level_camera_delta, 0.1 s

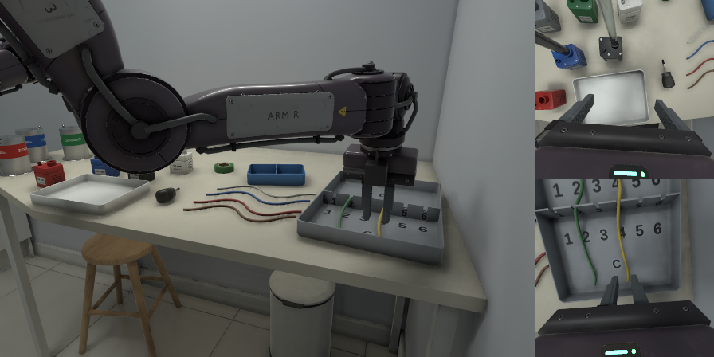R 194 243 530, 9 99 13, 89 -3 -45, 22. L -390 151 764, 12 97 20, 85 0 -52, 110. Camera 1123, 0 32 95, 100 0 0

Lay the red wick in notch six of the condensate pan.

R471473513508509493500 L500500500500500500500
